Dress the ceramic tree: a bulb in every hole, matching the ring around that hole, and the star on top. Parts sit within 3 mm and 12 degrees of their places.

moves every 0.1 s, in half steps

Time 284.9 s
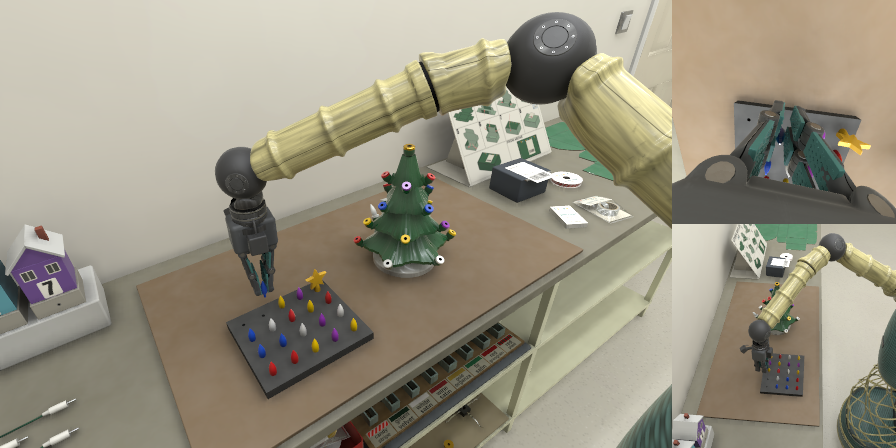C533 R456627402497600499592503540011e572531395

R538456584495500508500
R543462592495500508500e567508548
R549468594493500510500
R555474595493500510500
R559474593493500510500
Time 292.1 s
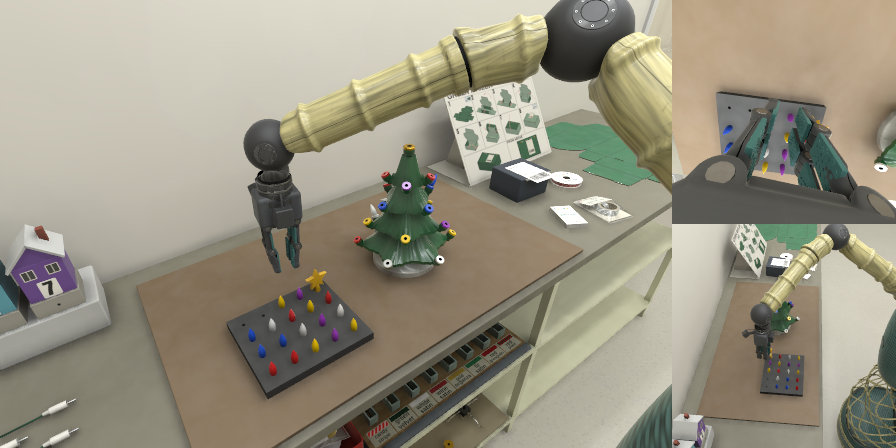C533 R466621406498600498592503539025e583526398

R472532463505500496500
R484522477
R492510490501500498500
hold
R498500499
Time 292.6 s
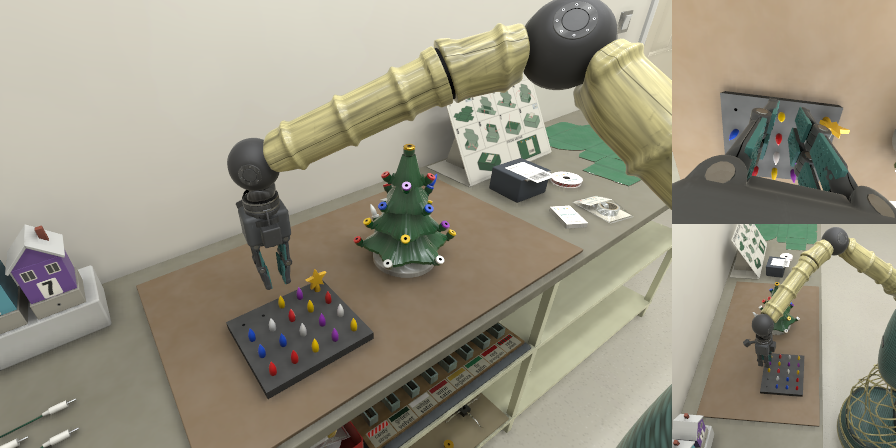C533 R463625402500600500592500539025e575527394

hold
hold
hold
R500526500
R503550499
R501564498e491528513
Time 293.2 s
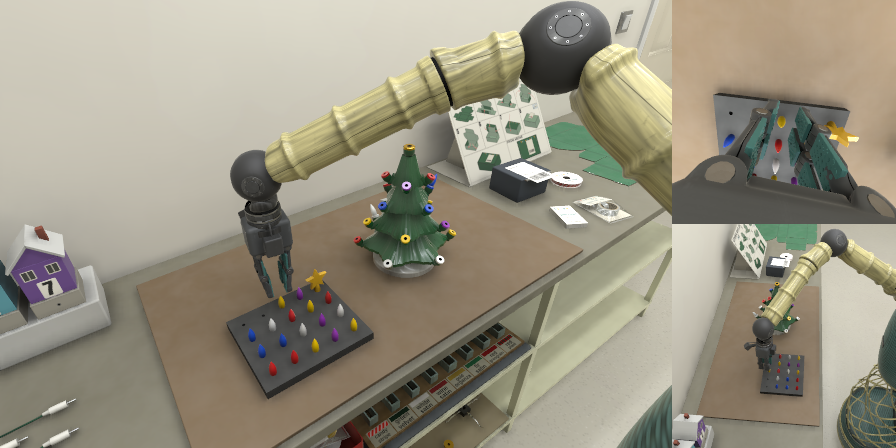C533 R463632401500600500592500539025e574529395

R500558500
R500538500
R500520500
hold
hold
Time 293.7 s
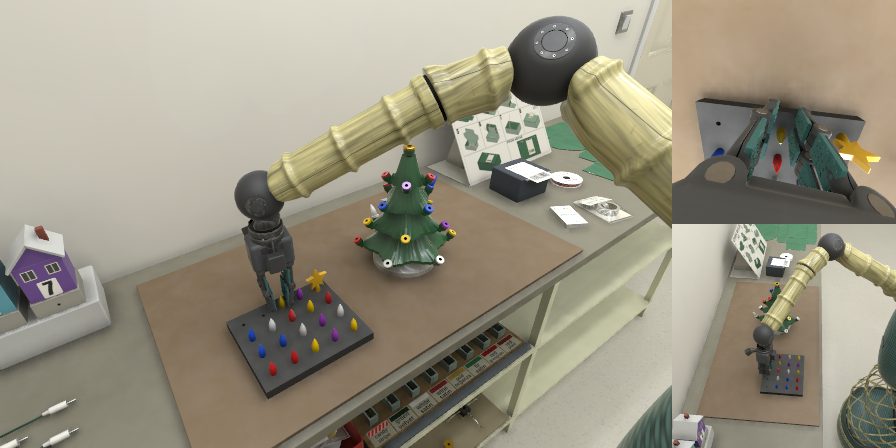C533 R463640401500600500592500539025e572533397

R500498500499500502475
hold
hold
hold
hold
hold
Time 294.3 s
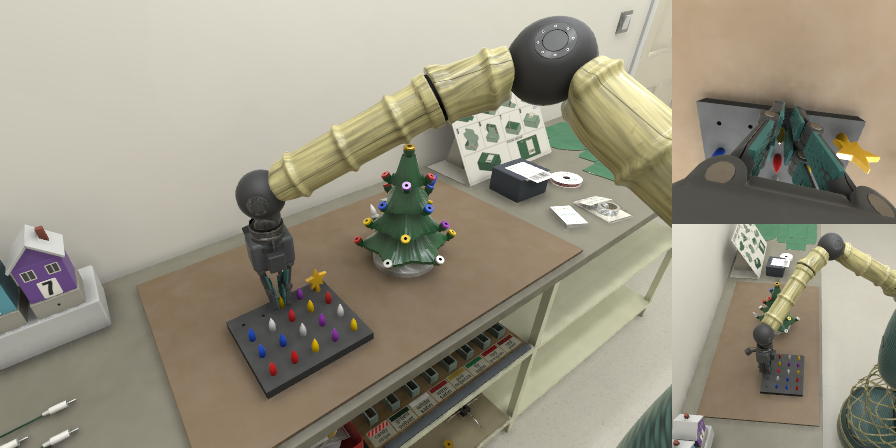C533 R463639401499600499592501539012e572533397

R500484500
R503466499
R514448500502500501500
R530438498501498503500e544462502
R549434498498500506500e572456511
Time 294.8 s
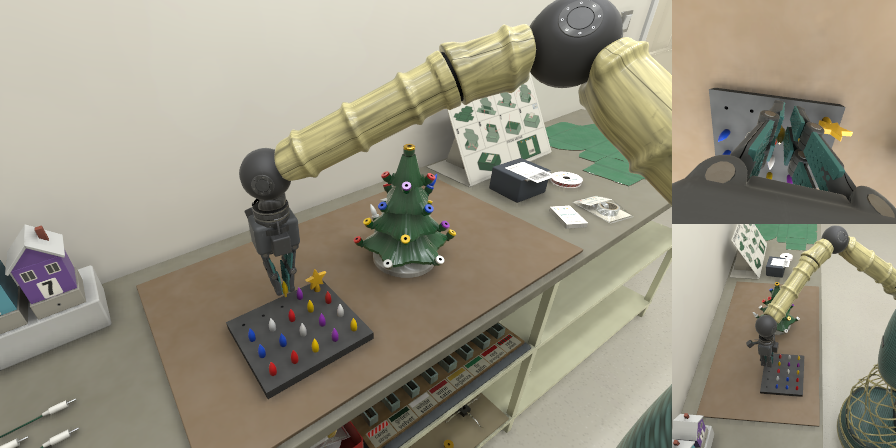C533 R467628401498600500592502540012e578527396

R569440500499500509500e589450513
R587448499498500511500e606450514
R597456498498500511500e616454513
R603466500498500511500e620462514
R606472502498500511500e624468511
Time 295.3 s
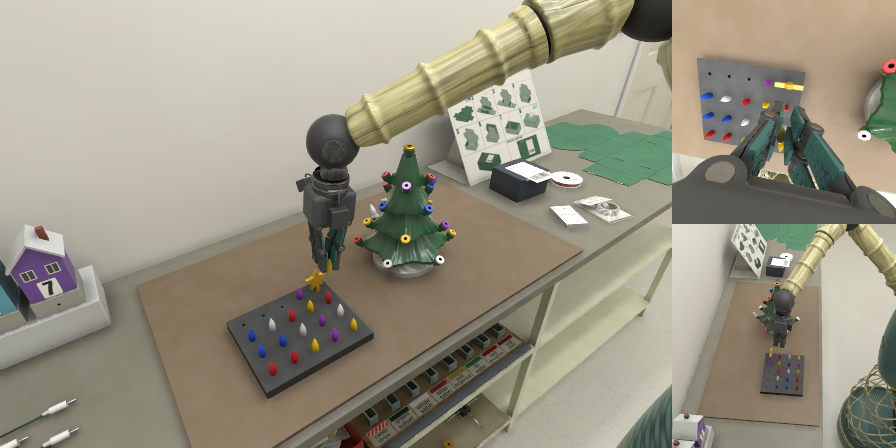C533 R491616401487599499591512540012e607514399

R608476503499500509500e627476511
R608478506499500509500e628484509
R608482511498500511500e632492507
R608484511498500511500e634500504
R607486515499500509500e635510502
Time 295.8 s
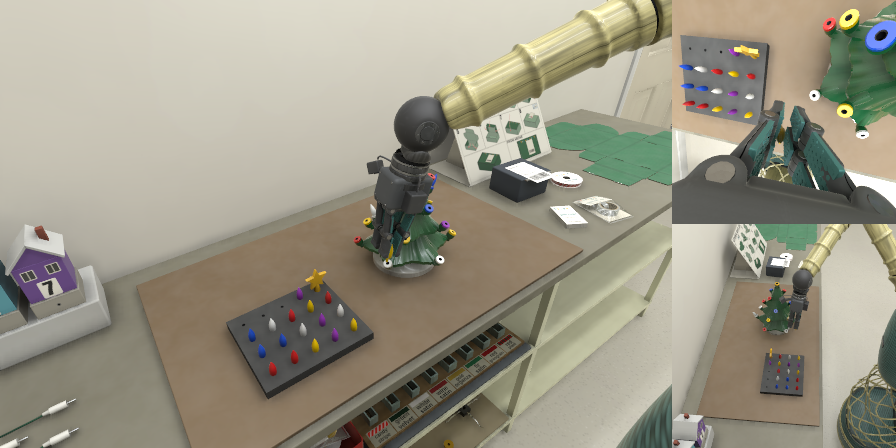C533 R521611403476597499589522540012e642510401

R607488519499500509500e636518500
R606492524499500509500e637528499
R605494530500500512500e636538496
R600498537500500512500e633548494
R596502546499500509500e626558494
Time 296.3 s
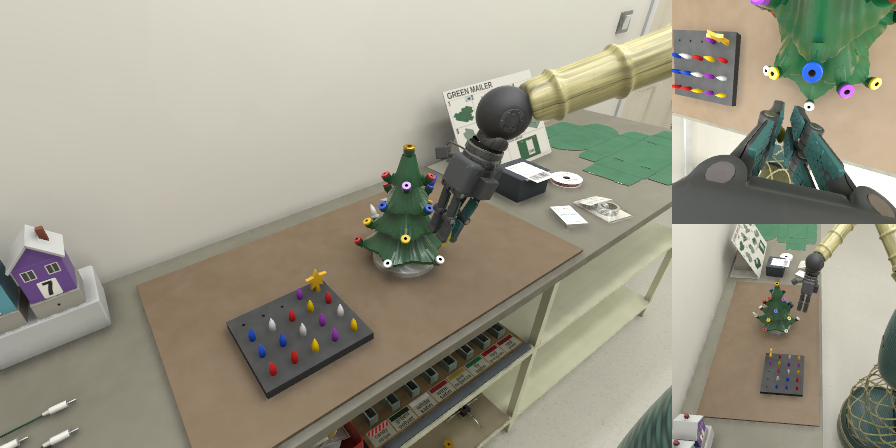C533 R549609411465594498586532540012e679519400

R587506557499500509500e615566496
R578512567499500509500e601572499
R564520578501500510500e580570502
R545528584500500512500e557566508
R523536586500502512500e530556517
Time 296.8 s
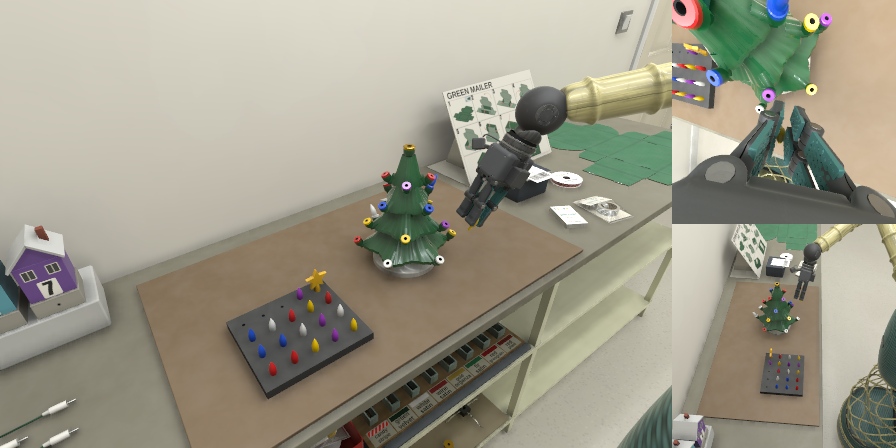C533 R566614431456590497582542539012e704538401

R505542584501502510500e506546523
R495540571502500508500e494536524
R487534553500500507500
R488522533501500506500
R491512518
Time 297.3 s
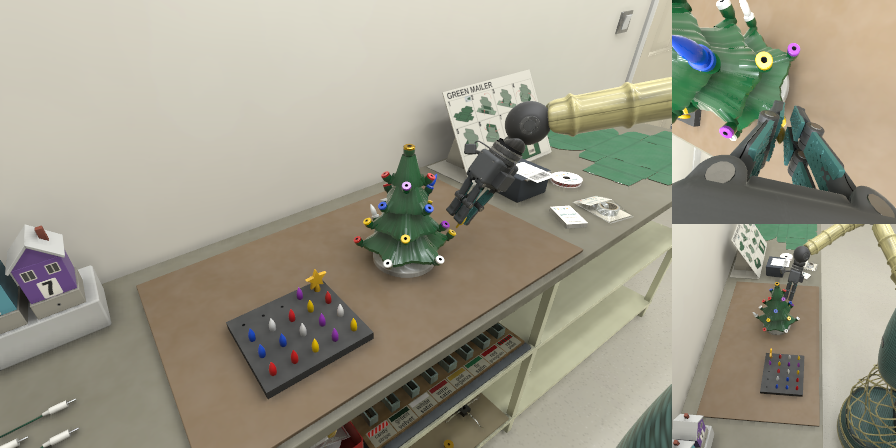C533 R565623446450587497579547539012e703547407

R494504506
hold
hold
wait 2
R499502497
R496504495
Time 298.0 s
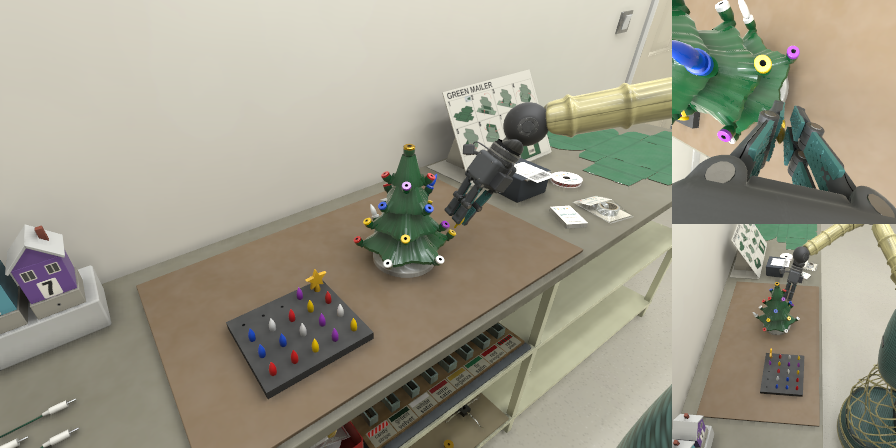C533 R564624446450587497579547540012e703547407

R494506494
R494508494
R493510496
R494510498
R494510498
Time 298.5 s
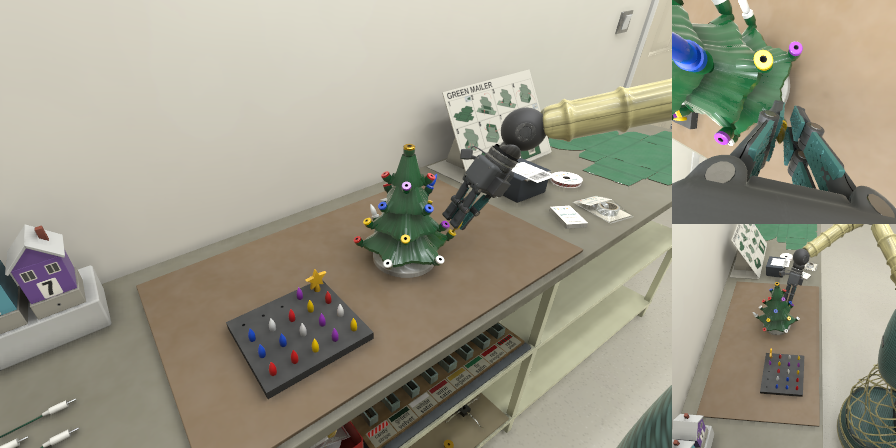C533 R563626445450587497579547540012e701547408

R494508498
R494508498
R494508498
hold
hold
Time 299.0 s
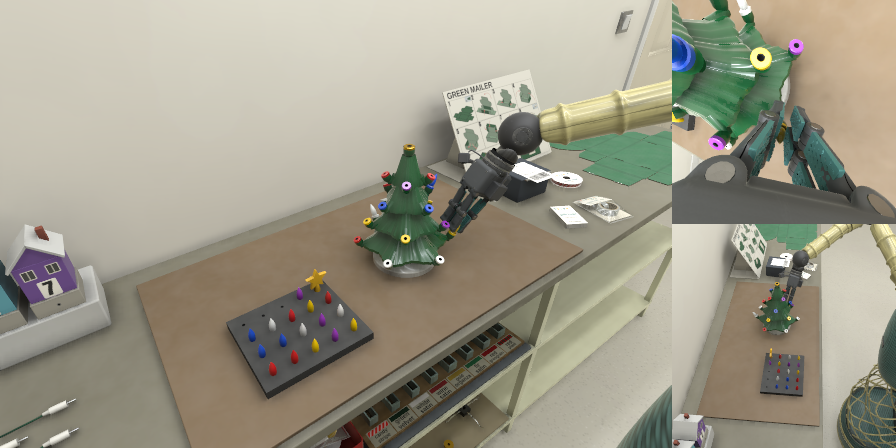C533 R562628445450587497579547540012e700547409

R498502499500500500513
hold
hold
R498498499
R501494498
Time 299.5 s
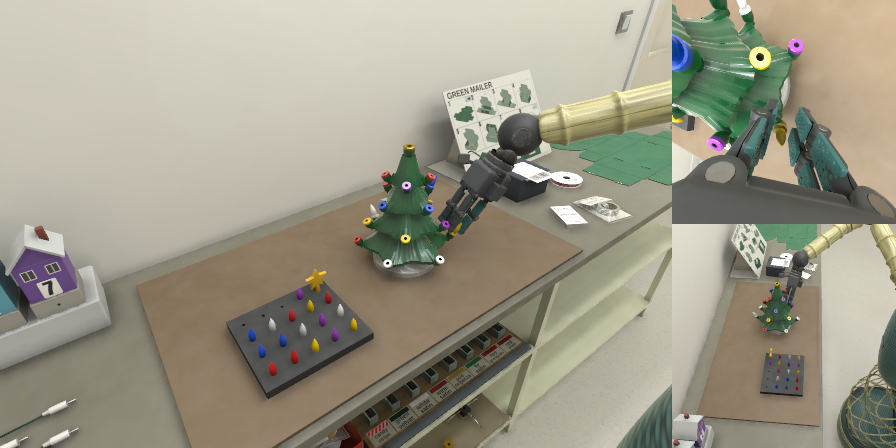C533 R562629445450587497579547540025e700547409

R507484500
R514470497e522502488
R518456483504496498500e526496481
R518450464508490495500e524488478
R505450441510482492500
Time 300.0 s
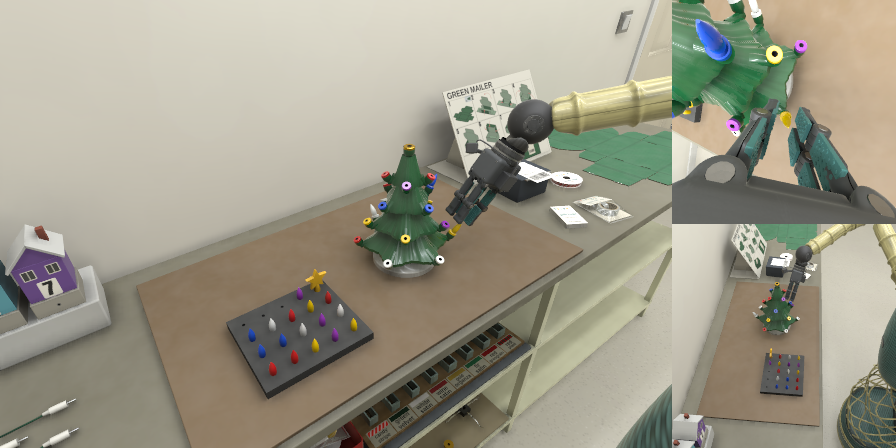C533 R566620442451587498578545543025e705546405

R493454424511476490500
R474462412514472490500
R460468404515470488500e456448495
R444474406514468485500e433442504
R431478415513468487500e415440506
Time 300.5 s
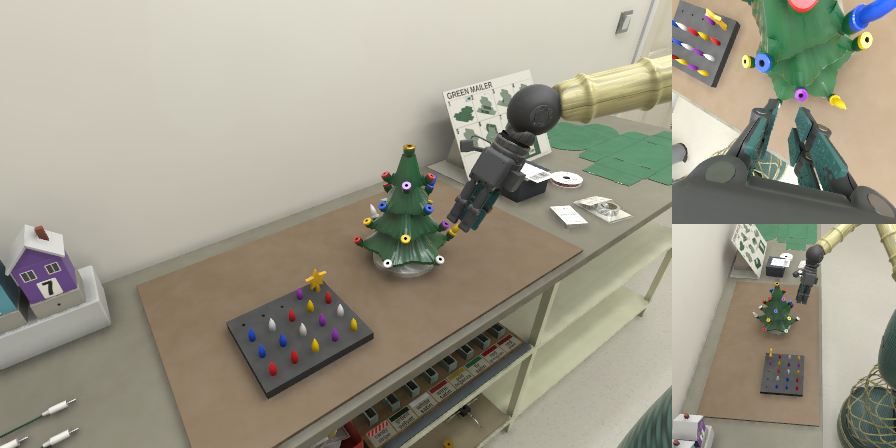C533 R558610419461592499568530567025e696533402

R419480426512468489500e398440510
R411482435510468488500e385444511
R402486446510468488500e374452513
R396492458509468489500e370464513
R393494471509466489500e367476514
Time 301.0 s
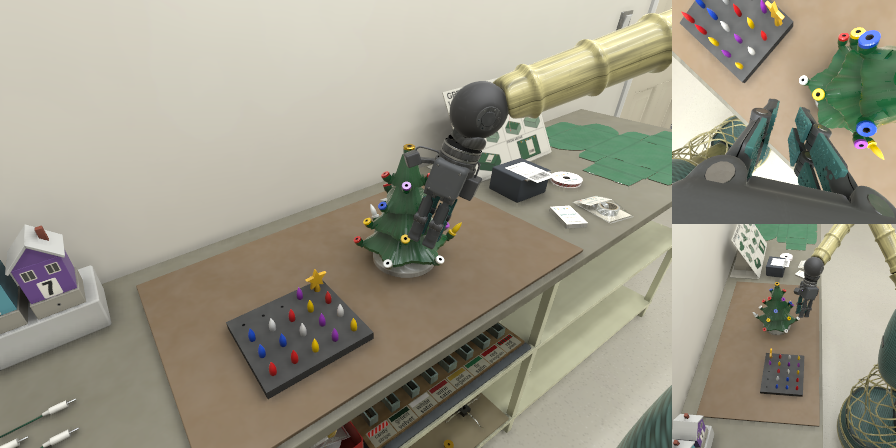C533 R536606403471596499550516585025e665518405

R392496479508466488500e367488514
R388502489508468488500e367498514
R388508496507468490500e368508512
R391516503507466490500e371518511
R392520508507466490500e373528508
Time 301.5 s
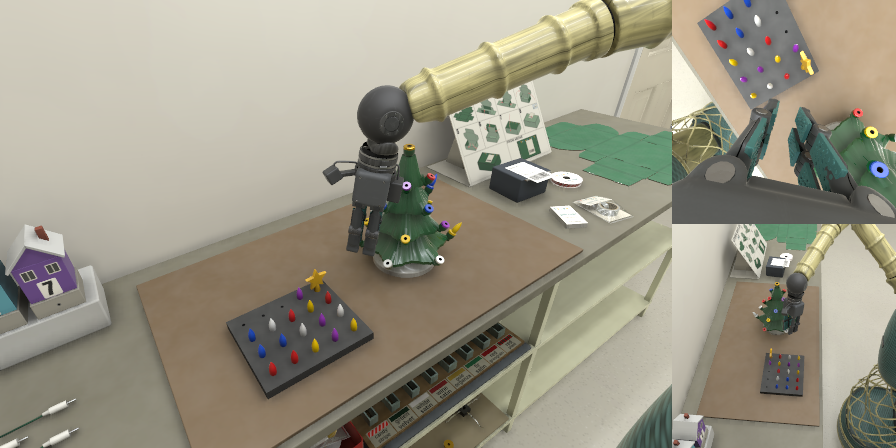C533 R504607400484599498519505598025e628518408

R394528512507468490500e375536505
R399538513505468489500e379544502
R405548510505466489500e385550501
R415556506504468491500e393552499
R431554503503474492500e414546496
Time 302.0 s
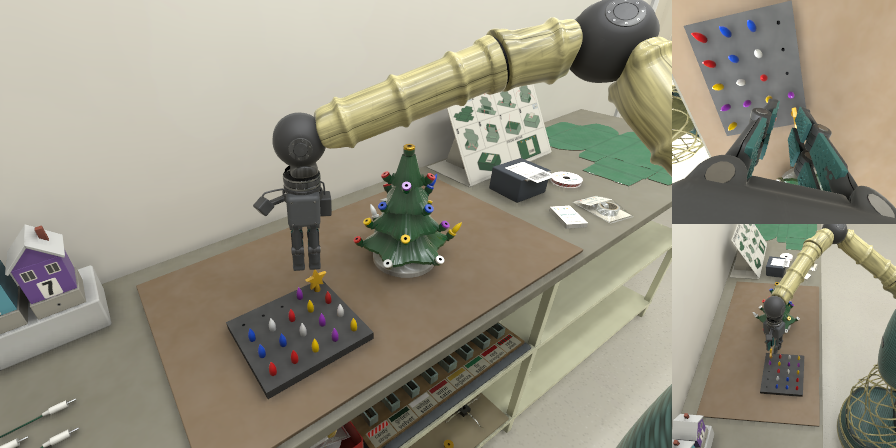C533 R477618402496600499488501599025e596531408

R450544503503480495500e436538496
R472530503502486497500
R487516501501492498500
R494508501
hold
